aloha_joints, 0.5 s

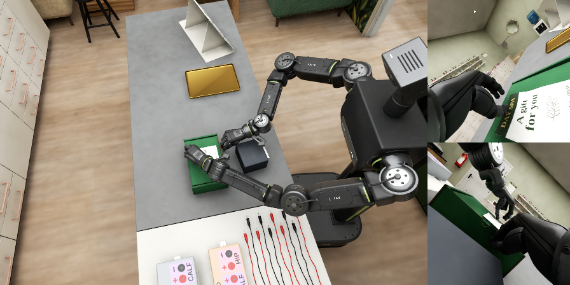R joints 62 44 -92 108 -12 -50 92, 583 -93 68, 54 16 -83, 80 23 56, 0, tips 13 34 104, 20 41 105, 5 41 105, -8 35 51, -18 34 46. L joints 61 4 -53 44 79 -25 -36, 726 -58 100, 38 -37 -85, -60 60 -53, 19, tips 11 -24 104, 20 -55 105, 5 -56 105, -8 -34 56, -18 -33 50. Torso joints 692. Base. Camera 599 508 1156, 2 -50 -86, -100 3 -4
[1.068, 0.062, -0.927, 0.768, 1.373, -0.440, -0.621, 0.24, 0.011, -0.024, 0.104, 0.020, -0.055, 0.105, 0.005, -0.056, 0.105, -0.008, -0.034, 0.056, -0.018, -0.033, 0.050, 1.088, 0.770, -1.604, 1.892, -0.215, -0.870, 1.600, 0.00, 0.013, 0.034, 0.104, 0.020, 0.041, 0.105, 0.005, 0.041, 0.105, -0.008, 0.035, 0.051, -0.018, 0.034, 0.046, 0.692, 0.000, 0.000, 0.000]

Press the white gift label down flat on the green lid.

[0.977, 0.196, -1.016, 1.111, 1.005, -0.436, -0.148, 0.46, 0.014, -0.006, 0.105, 0.020, -0.056, 0.105, 0.005, -0.056, 0.105, -0.008, -0.034, 0.056, -0.018, -0.033, 0.050, 1.089, 0.769, -1.604, 1.890, -0.214, -0.869, 1.599, 0.00, 0.013, 0.038, 0.103, 0.019, 0.039, 0.105, 0.005, 0.039, 0.104, -0.008, 0.035, 0.051, -0.018, 0.034, 0.046, 0.692, 0.000, 0.000, 0.000]
